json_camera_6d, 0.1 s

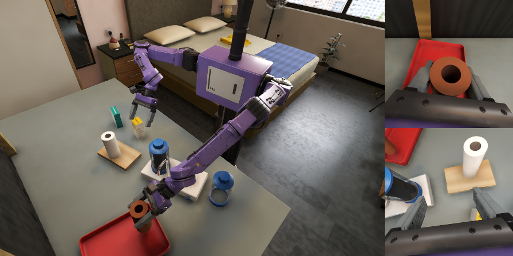R -248 -34 943, -33 94 13, -86 -35 37, 92. L -190 292 671, -76 65 5, -49 -62 62, 62. Base. Camera 834, 4 -72 -69
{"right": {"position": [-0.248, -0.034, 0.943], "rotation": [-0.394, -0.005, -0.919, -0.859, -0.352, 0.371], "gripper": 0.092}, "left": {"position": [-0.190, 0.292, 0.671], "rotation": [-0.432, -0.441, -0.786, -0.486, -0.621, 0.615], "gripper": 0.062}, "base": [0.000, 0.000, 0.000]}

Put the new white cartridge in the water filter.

{"right": {"position": [-0.307, -0.031, 0.930], "rotation": [-0.455, -0.001, -0.890, -0.811, -0.413, 0.415], "gripper": 0.092}, "left": {"position": [-0.190, 0.292, 0.671], "rotation": [-0.432, -0.441, -0.787, -0.486, -0.621, 0.615], "gripper": 0.052}, "base": [0.000, 0.000, 0.000]}
